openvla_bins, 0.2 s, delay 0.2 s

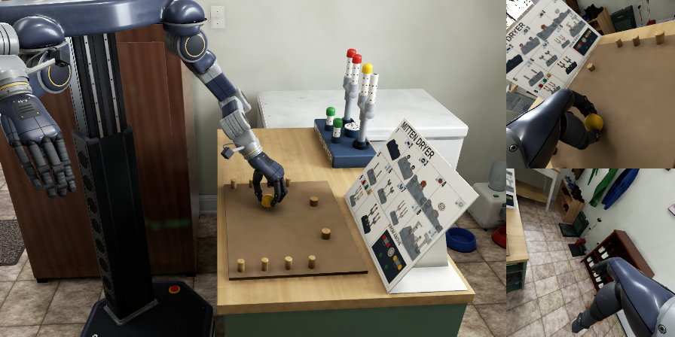R -346 9 783, -1 88 48, 69 35 -63, 96, tips 15 -12 123, 21 106 124, 4 106 125, -13 107 122, -28 104 102. L 43 89 1321, -1 88 48, -91 -21 37, 26, tips 15 -25 124, 24 -66 126, 6 -67 125, -10 -40 61, -20 -39 55. Base. Camera 756, 1 -88 -48

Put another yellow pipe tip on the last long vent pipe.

128 128 128 128 128 128 255 128 128 128 128 128 128 128 128 128 128 128 128 128 128 128 131 124 129 128 127 128 30 128 128 128 128 128 128 128 128 128 128 128 128 128 127 127 128 128 128
